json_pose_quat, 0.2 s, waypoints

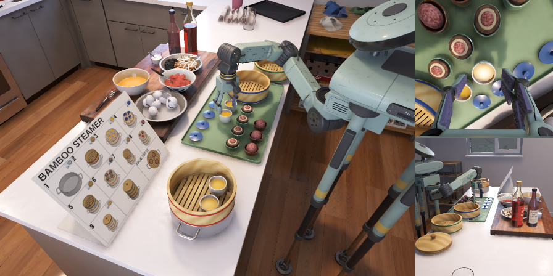R 596 181 81, 0 0 -100, 36 93 0, 70. Base. Camera 11 974 809, 48 -55 -68, -75 -66 0
{"arm": {"position": [0.596, 0.181, 0.081], "rotation": [0.000, 0.182, 0.983, -0.001], "gripper": 0.070}, "base": [0.000, 0.000, 0.000]}

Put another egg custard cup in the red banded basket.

{"arm": {"position": [0.596, 0.181, 0.074], "rotation": [0.000, 0.184, 0.983, -0.004]}}
